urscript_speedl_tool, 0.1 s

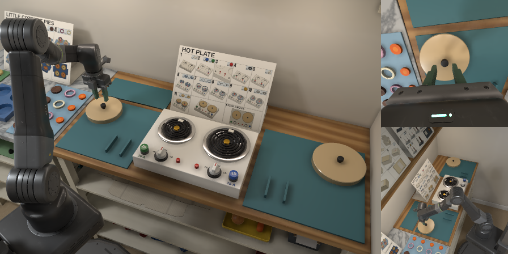R -402 928 1117, 0 100 0, 93 -1 -36, 38. Base. Camera 1019, -1 71 71, 100 1 0

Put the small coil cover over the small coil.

speedl(in_tool([-0.003, 0.002, 0.024, 0.00, 0.00, 0.00]), a=5)
rq_move(167)
set_base([0.000, 0.000, 0.00])
